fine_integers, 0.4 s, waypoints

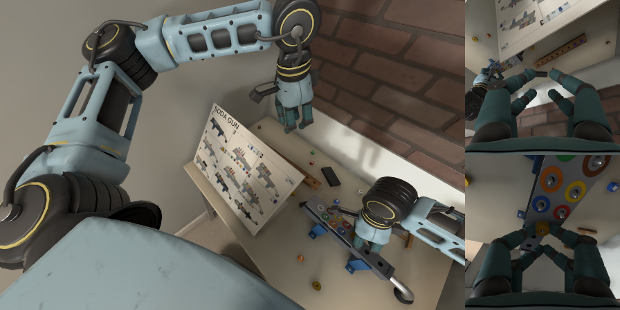R 393 -242 971, 1 -33 -94, 100 3 0, 15, tips 18 -15 130, 19 16 130, -19 7 129, -19 -4 129. L 475 68 1210, 17 -21 -96, 77 64 0, 19, tips 19 18 131, 19 -18 131, -19 -17 131, -19 17 131. Base. Camera 119 37 1497, 52 31 -80, 50 -86 0
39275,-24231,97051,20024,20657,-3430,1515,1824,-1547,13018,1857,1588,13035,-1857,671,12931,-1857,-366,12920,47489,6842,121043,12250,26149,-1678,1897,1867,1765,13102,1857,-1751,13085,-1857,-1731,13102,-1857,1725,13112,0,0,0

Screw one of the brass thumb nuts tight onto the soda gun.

37872,-23506,97092,28925,8255,-5109,42,1852,-26,12368,1857,-802,11896,-1857,-1353,11747,-1857,1658,11658,47443,6814,121050,12247,26145,-1696,1944,1867,1784,13108,1857,-1785,13095,-1857,-1716,13144,-1857,1753,13120,0,-3,4
